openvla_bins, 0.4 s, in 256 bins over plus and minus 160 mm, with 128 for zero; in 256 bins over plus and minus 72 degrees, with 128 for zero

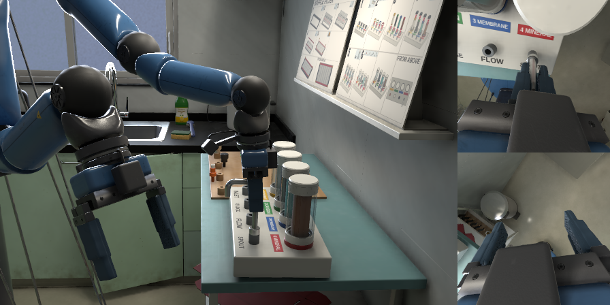R -116 132 542, 35 94 -4, -64 20 -74, 94. L 56 105 856, 6 96 27, 1 27 -96, 16. Base. Camera 486, 2 -96 -28

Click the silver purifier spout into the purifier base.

128 128 128 128 128 128 255 127 135 131 128 128 128 23 128 128 128
